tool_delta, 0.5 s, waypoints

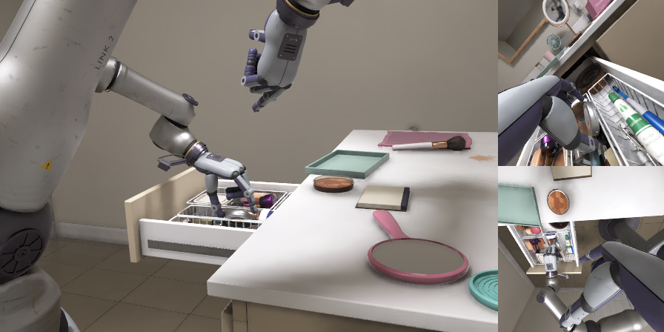R 7 31 855, -51 16 85, -7 97 -23, 71, tips 17 -12 136, 28 114 137, 5 36 99, -11 31 88. L -42 359 1078, 28 96 -2, -88 27 39, 48, tips 16 -3 137, 27 -99 138, 6 -36 99, -11 -30 89. Camera 427, -1 23 97, 100 4 0

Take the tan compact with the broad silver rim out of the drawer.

R500500500500500500501t500500500i500500500m500500500r500500500 L499499514500500500501t500501500i500500500m500500500r500500500
